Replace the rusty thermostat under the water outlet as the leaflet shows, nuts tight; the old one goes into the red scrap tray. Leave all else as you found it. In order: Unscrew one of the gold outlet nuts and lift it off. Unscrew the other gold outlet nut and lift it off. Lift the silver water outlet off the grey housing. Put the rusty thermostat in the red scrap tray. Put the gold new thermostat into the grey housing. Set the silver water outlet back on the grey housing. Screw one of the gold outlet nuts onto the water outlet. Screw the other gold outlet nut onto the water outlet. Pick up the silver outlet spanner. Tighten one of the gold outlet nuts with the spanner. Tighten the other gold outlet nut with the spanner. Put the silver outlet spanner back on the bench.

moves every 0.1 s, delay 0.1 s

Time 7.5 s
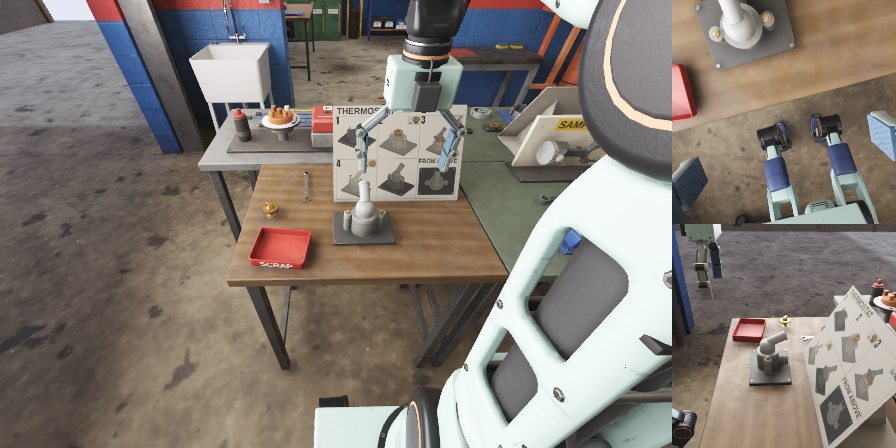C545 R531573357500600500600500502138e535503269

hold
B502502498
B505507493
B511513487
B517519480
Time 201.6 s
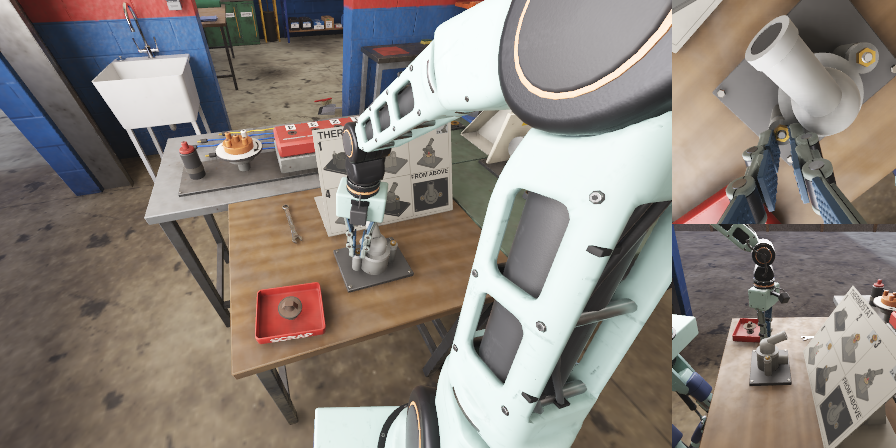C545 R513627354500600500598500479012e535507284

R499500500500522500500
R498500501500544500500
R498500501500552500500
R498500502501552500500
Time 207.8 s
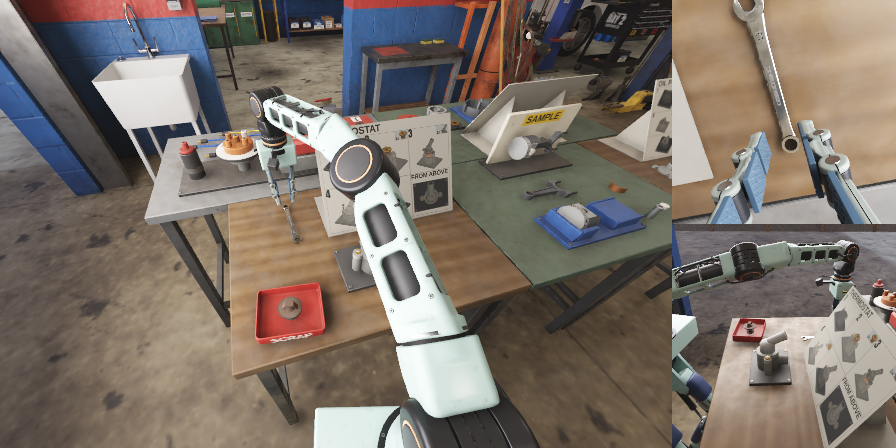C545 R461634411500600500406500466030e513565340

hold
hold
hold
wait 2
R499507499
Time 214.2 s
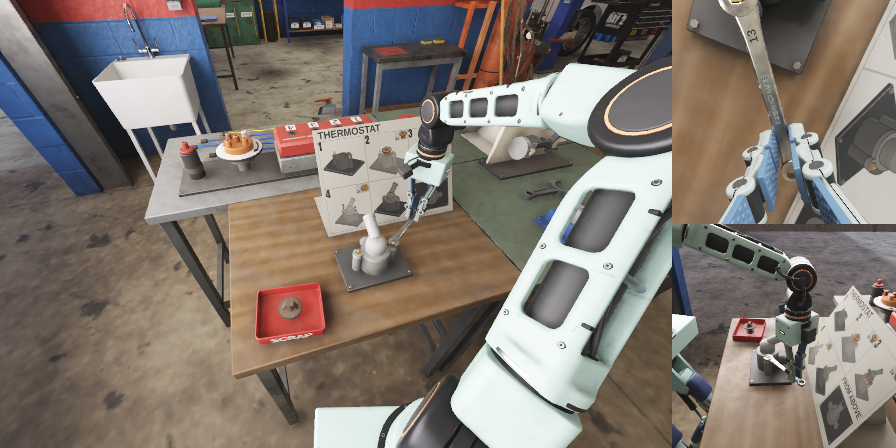C545 R554627387500600500420500560012e575529306

hold
hold
Re508506500
Re514510500
R501500499500502501500
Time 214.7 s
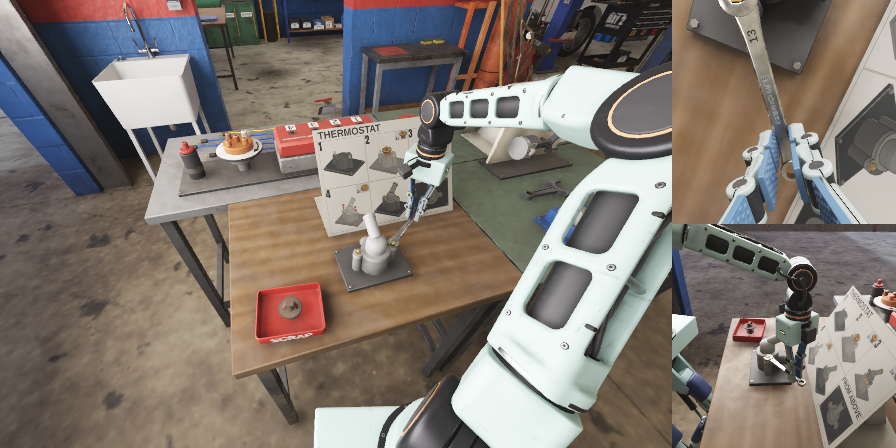C545 R554627387500600500420500560012e578531306

R506500495500508501500
R511500490500514500500
R515499484500521500500
R517499479499525500500
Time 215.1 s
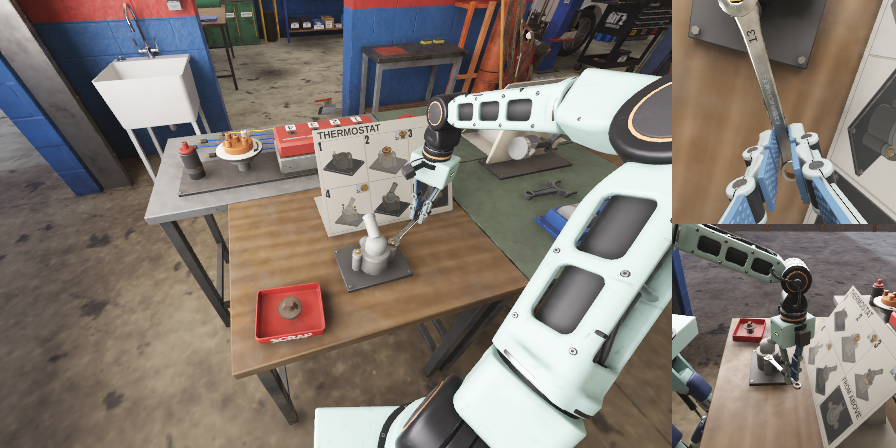C545 R559627383500600501433499574012e579528301

R517500474499528500500
R515500472499528500500
R511500471499528500500
R508499470498528500500
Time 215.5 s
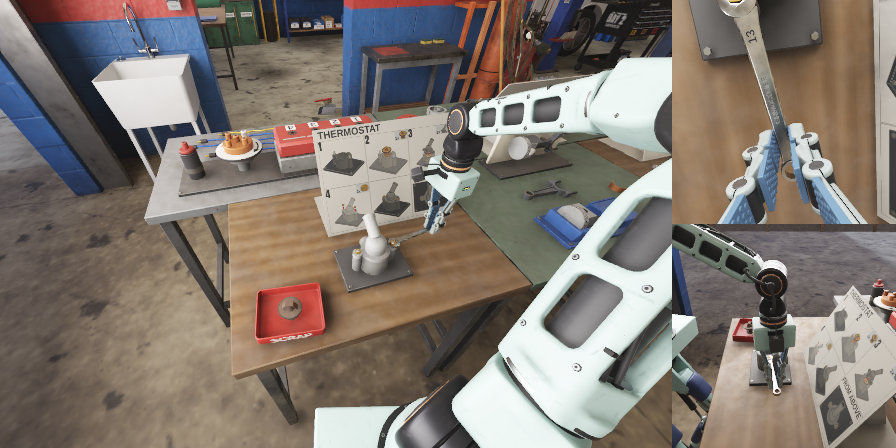C545 R566627371500600502474498597012e576521291

R505499469498528500500
R502499468498528500500
R499500467498529500500
R495500467498529501500
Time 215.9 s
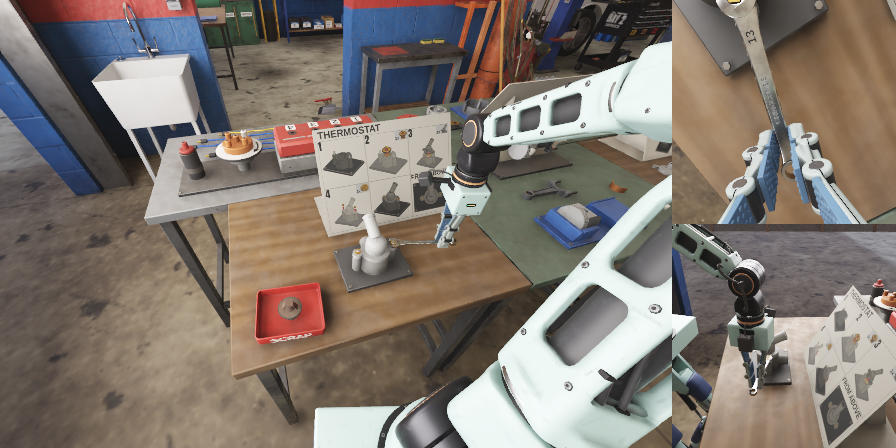C545 R567627360500600502511498599012e567513282

R492499467498528501500
R489499468497529501500
R485499469497529501500
R482499470498529501500
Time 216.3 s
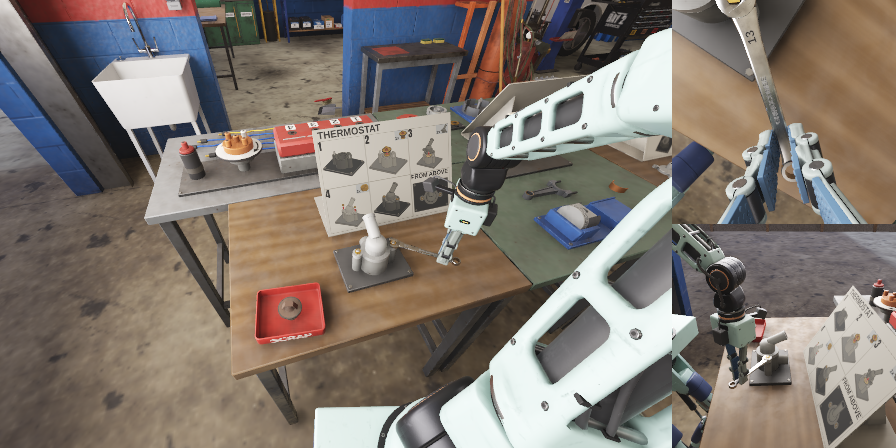C545 R563627346500600502555498584012e555507274

R479499472498529501500
R476499474497529501500
R474499476497529501500
R471499478498529502500
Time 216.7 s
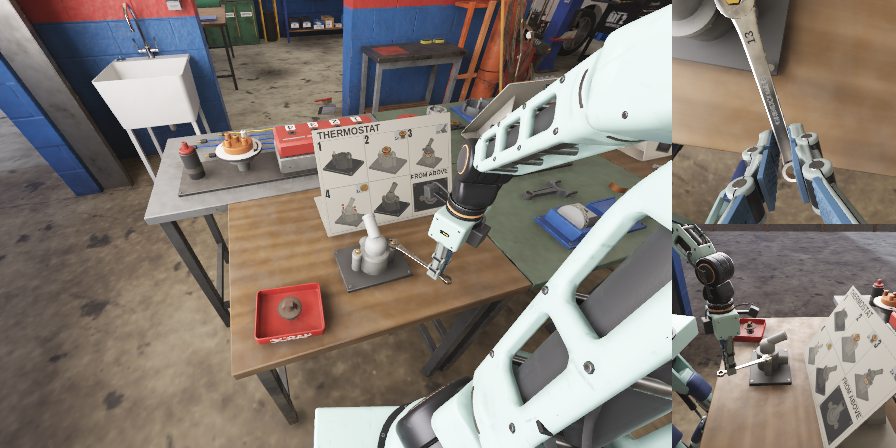C545 R555627338501600502581498559012e541504268

R469499481498530502500
R467499484498530502500
R466499488498528502500
R466499491498527502500
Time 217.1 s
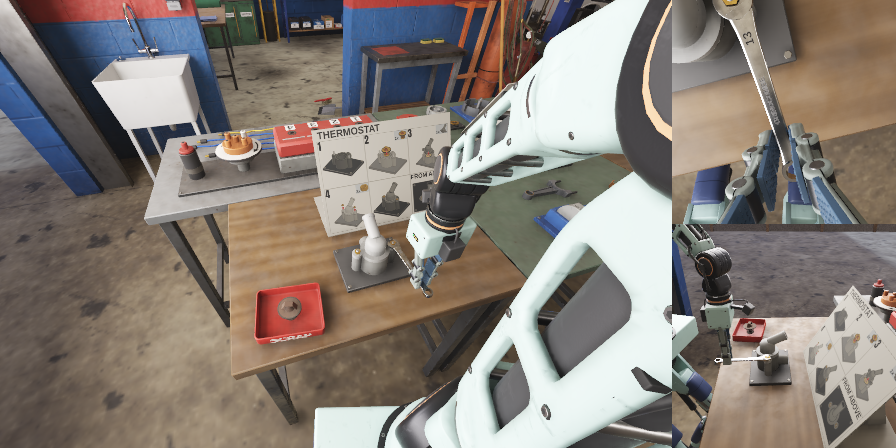C545 R543627332502600501599498516013e531503263

R468499494499525503500
R469499497499524503500
R471499499499522503500
R473500501499519503500
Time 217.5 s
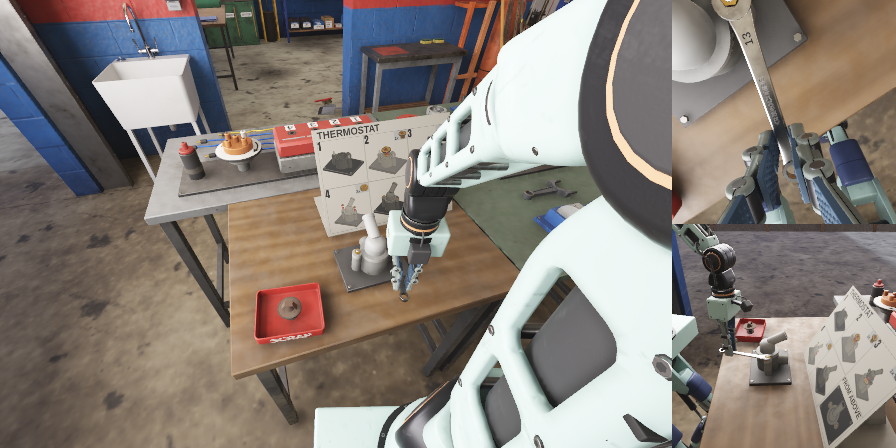C545 R533627331502600500599498484013e528503262

R475500502500517503500
R477500503500515503500
R479499503500512503500
R482499503500509503500
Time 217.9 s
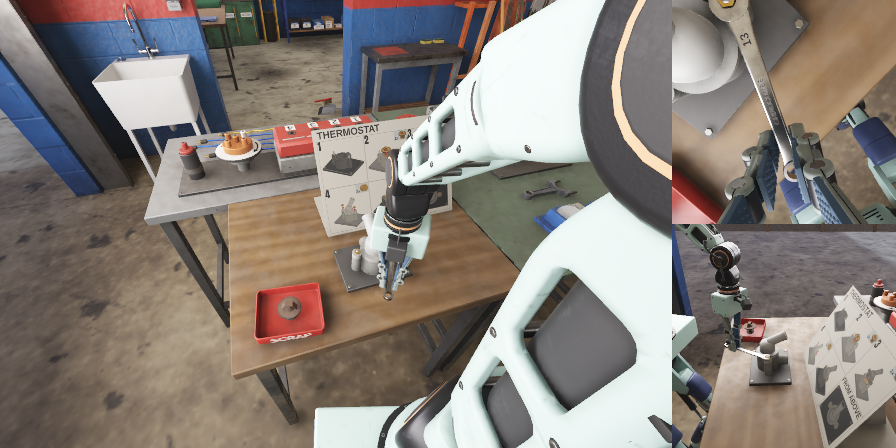C545 R528627332502600500594498467013e530503263

R485499502500506503500
hold
hold
hold
hold
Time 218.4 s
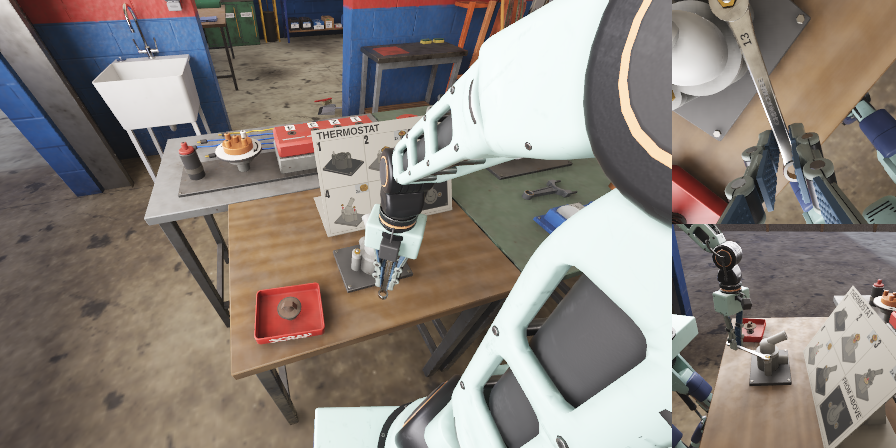C545 R527627332502600500593498464013e530503263

R490500501
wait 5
Re506500502
hold
hold
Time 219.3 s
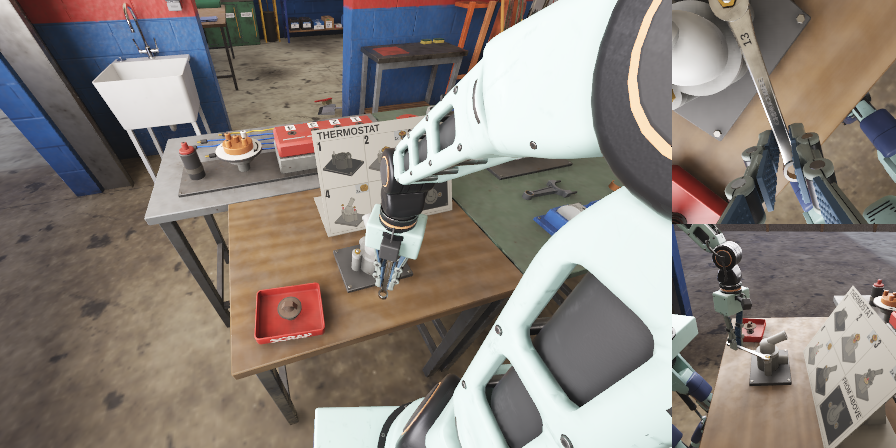C545 R527627332502600500593498464013e531503264

hold
hold
hold
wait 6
Re505500501
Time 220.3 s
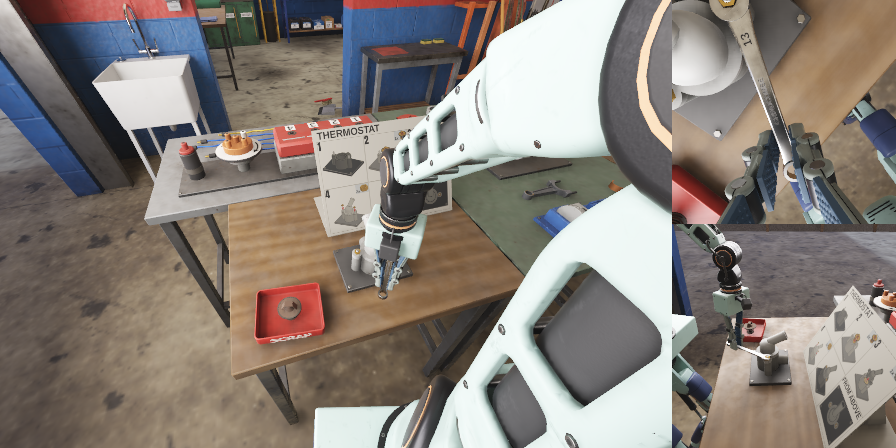C545 R527627333502600500593498464013e532503264

hold
R492500501500500502500
R497499499500494502500
R502499497500490502500e505500495
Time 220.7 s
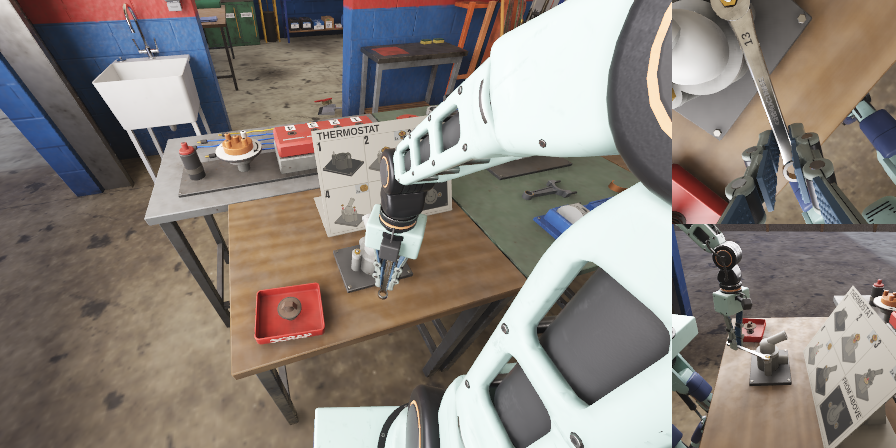C545 R528627332501600500595499469012e533503263

R503499497500494501500
R503499496
R501499492
R500498489
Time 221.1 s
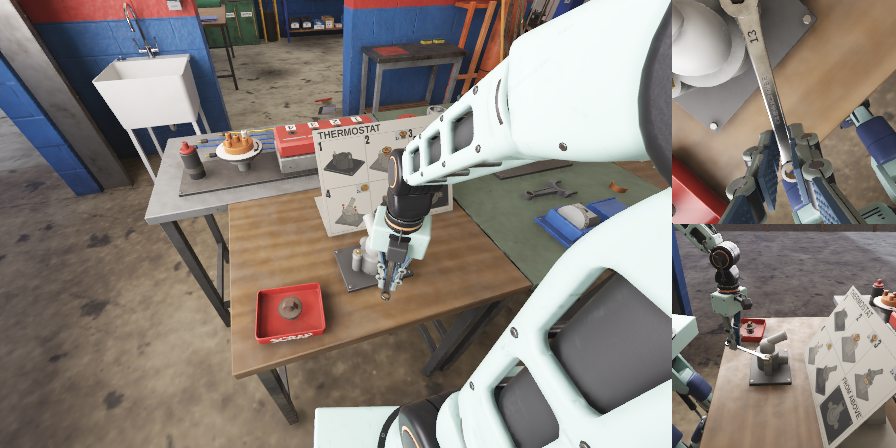C545 R529627330500600500596500473012e535503261

R500498488
R501499487500498500500e508500488
R504499487500495500500
R508499485499490500500
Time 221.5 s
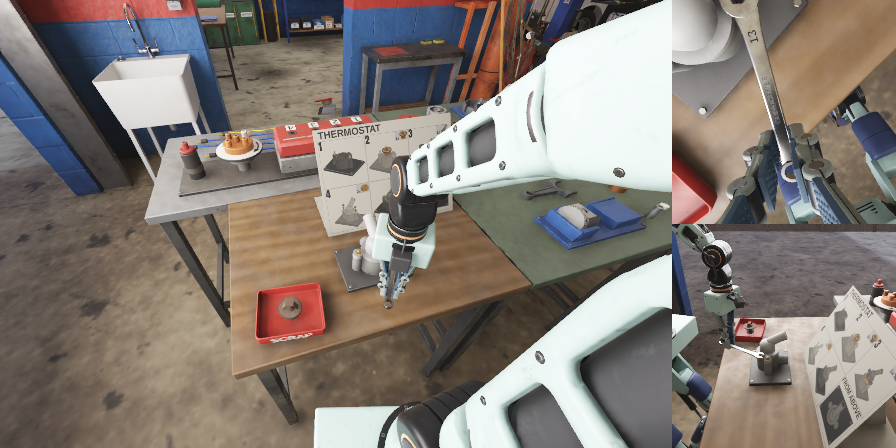C545 R530626325500600501597500477012e538503255

R511498479499480500500
R509498476500470500500
R500499487500464500500
R492500501500466500500
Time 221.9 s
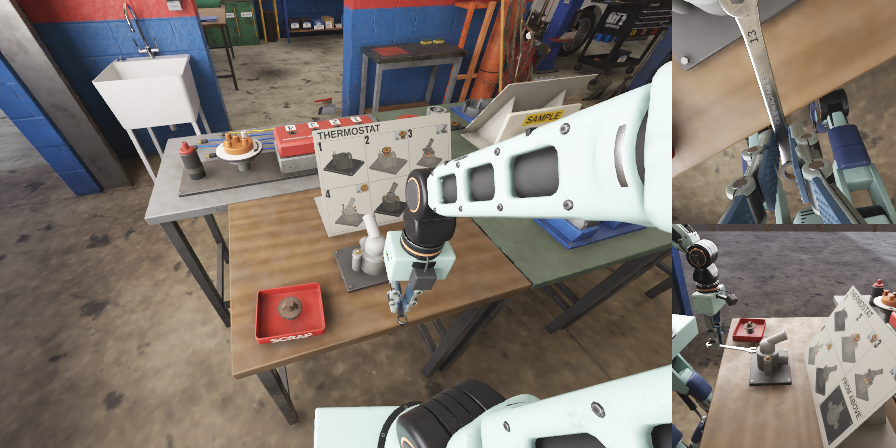C545 R532626317500600500597500525012e542503247

R490500512499479499500
R493500513500492500500
R497500509
hold
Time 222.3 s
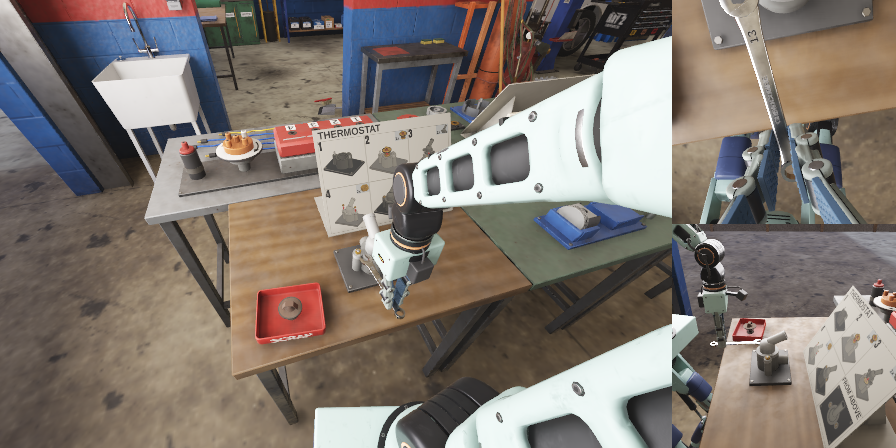C545 R530626321500600500593500537012e540503252

hold
hold
R501499503500499500500
R502498505500498500500
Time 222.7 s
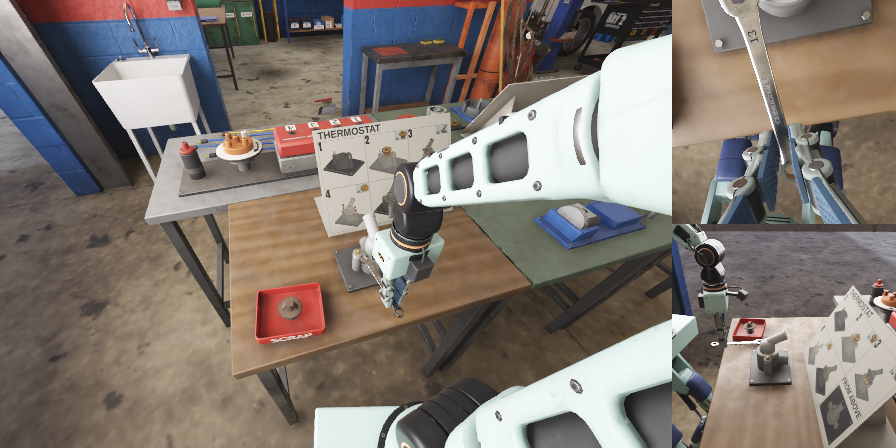C545 R530626322500600500593500538012e540503252

R500499506
R497500505
R497501504
R497502503
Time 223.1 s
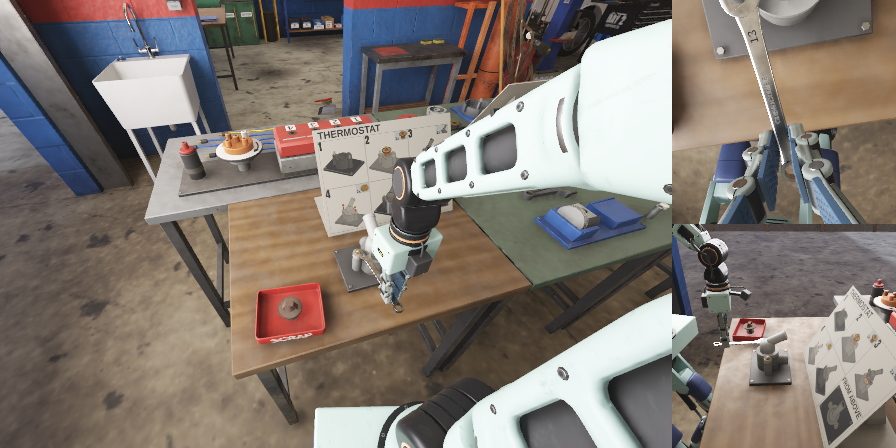C545 R529626324500600500592500538012e539503255

R496502504
R496501506
R496501506
R496501505500500500500
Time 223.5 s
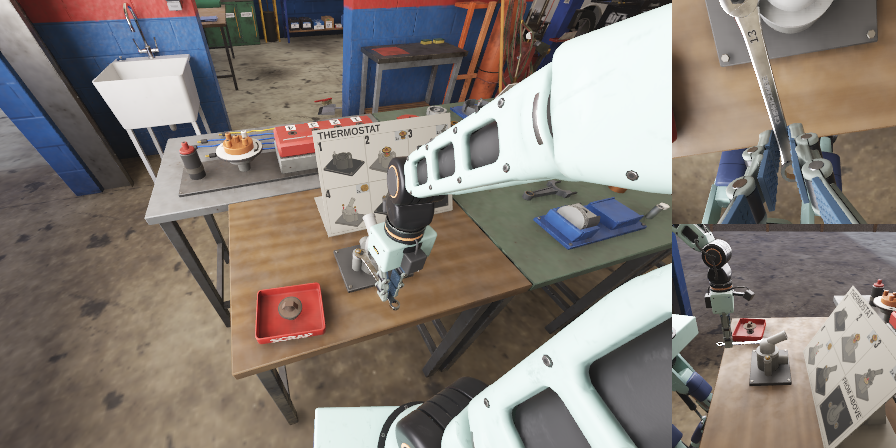C545 R527627326500600500592500539012e537503257

R497501504
hold
R499500501
hold
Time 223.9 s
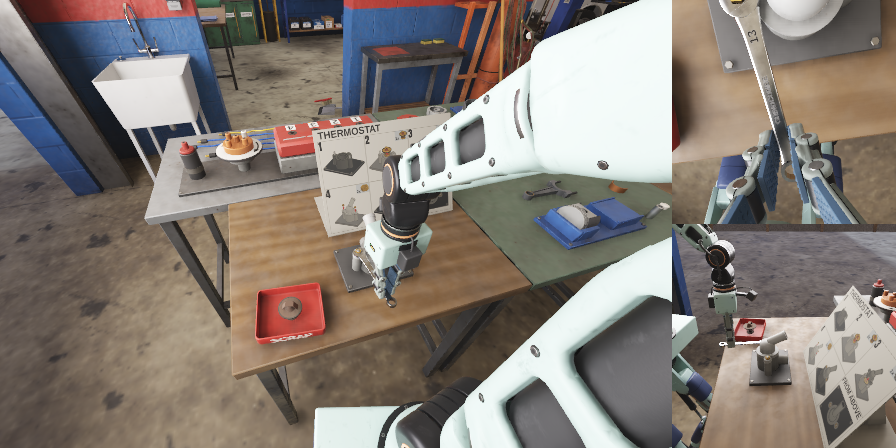C545 R526627327500600500592500539012e537503259

R500500500
hold
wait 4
Re506501500
hold
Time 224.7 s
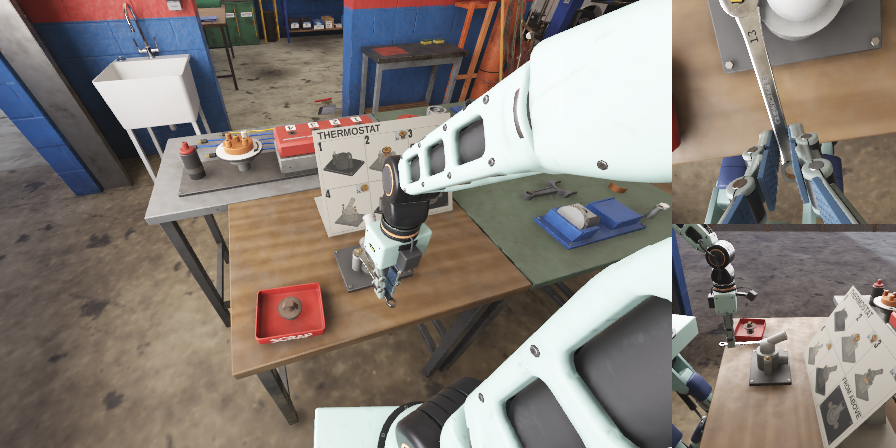C545 R527627327500600500592500539012e538503259

Re507500501
hold
Re508501501
Re511501501
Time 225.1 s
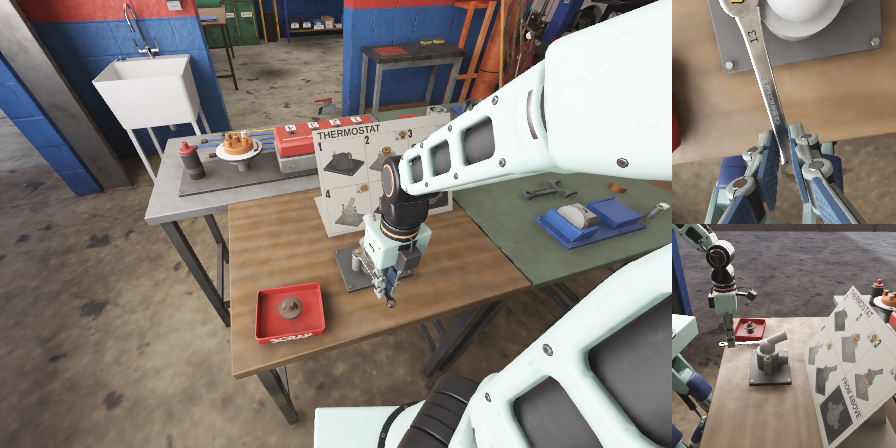C545 R527627327500600500592500539012e540503259

Re511501501
Re510501501
Re512502502
Re515502502
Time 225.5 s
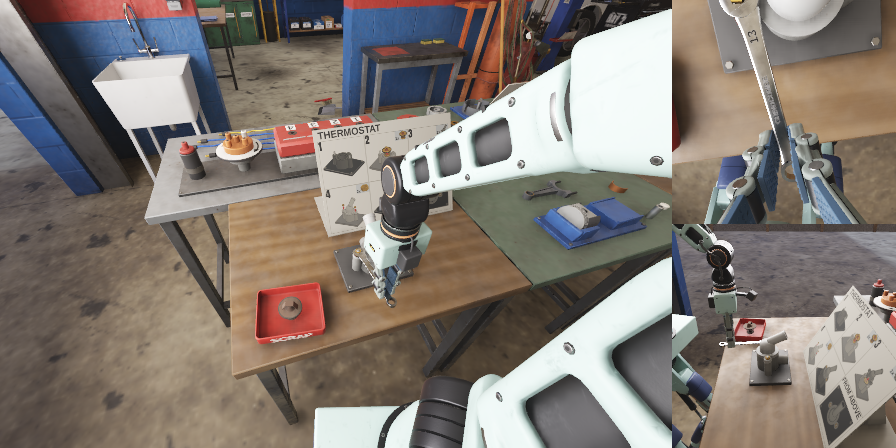C545 R527627327500600500592500539012e545503260

Re518503503
Re521504504
Re523505505
Re525506506
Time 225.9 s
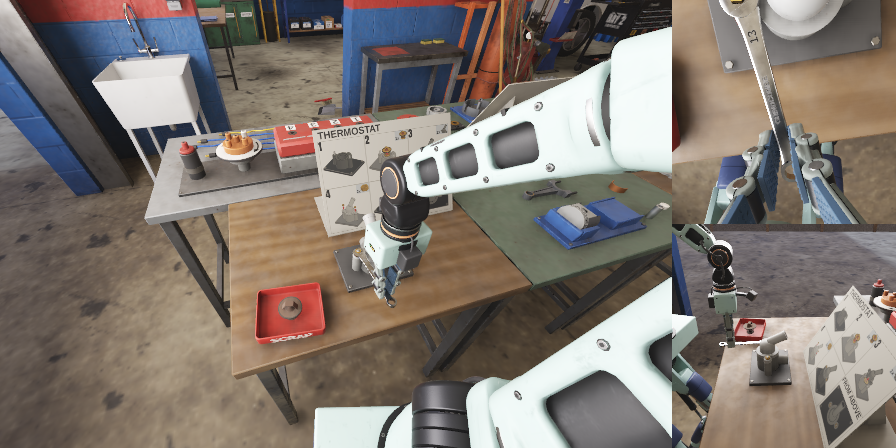C545 R527627327500600500592500539012e554505262

Re528508507
Re530510508
Re531512509
Re532514510
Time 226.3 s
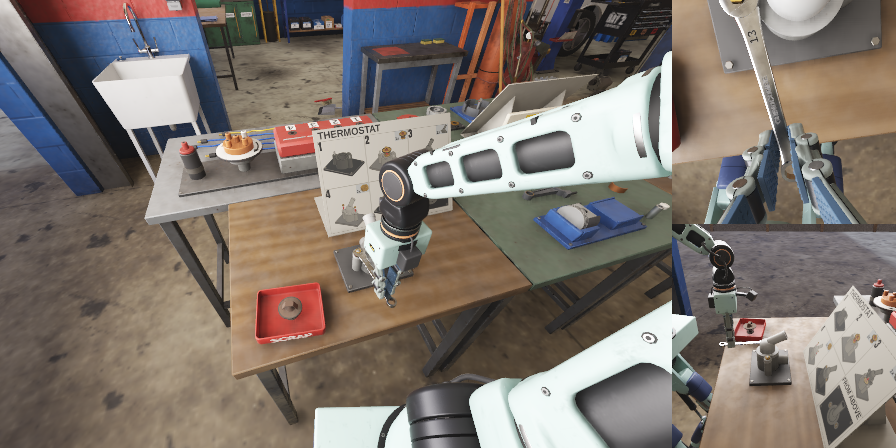C545 R527627327500600500592500539012e566509265

R499500500e532516511
Re532518513
R500500500500499500500e532520514
R499500500500500500500e527519513
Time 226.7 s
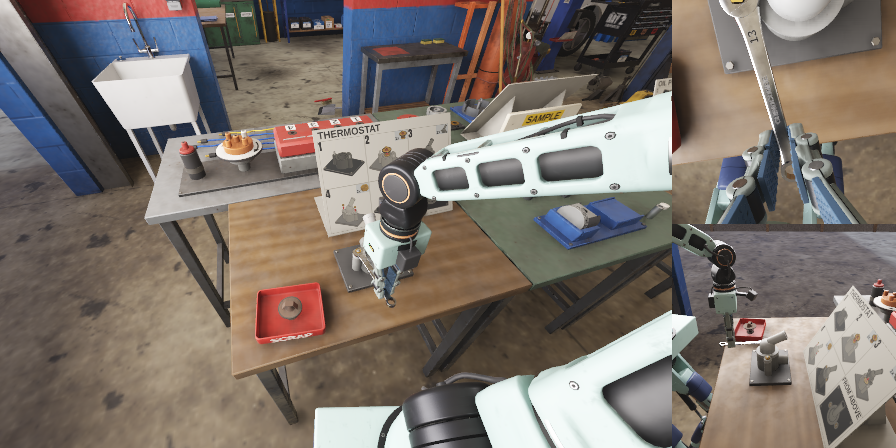C545 R527627327500600500592500539012e580516270

R493500498500506500500e509507508
R486500495500513500500e489494503
R479500494500520500500e474485500
R473500495500525501500e467482500
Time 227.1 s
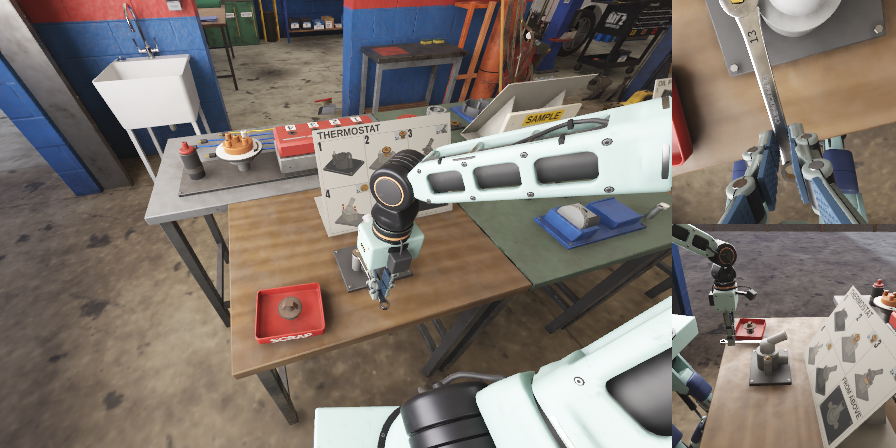C545 R520627325501600500599499516012e577515273

R470499497500528501500e462482501
R470499500500528502500e461484501
R470500503500528502500e459486500
R471500506501528502500e457489500
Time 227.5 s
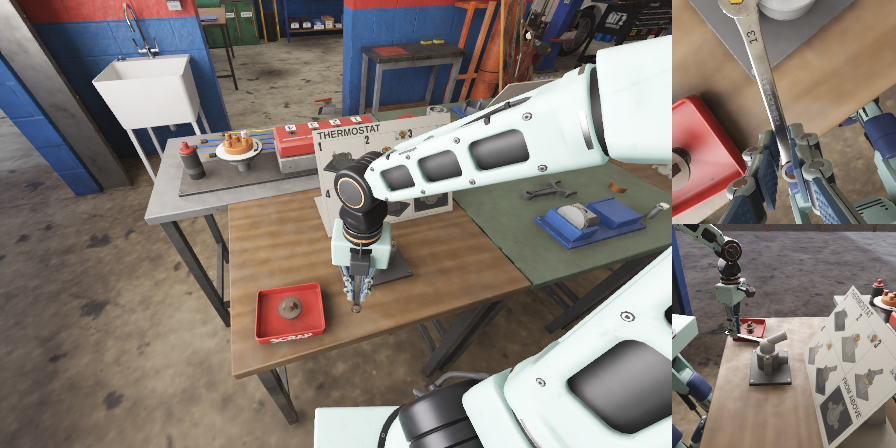C545 R507627325501600499597499474012e558507273

R472500509501527501500e458492500
R473499512501527501500e470497508
R472499516502529502500e486503518
R473500519502529502500e493505525
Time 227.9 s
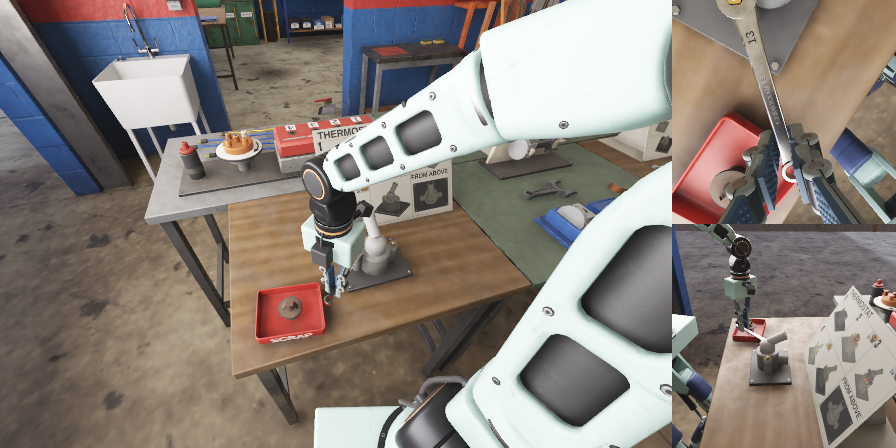C545 R497627329501600499581499442012e545506278

R475500522501529502500e494507527
R477500524501529502500e495509527
R480500527501529502500e502512531
R482500529502530502500e508516535
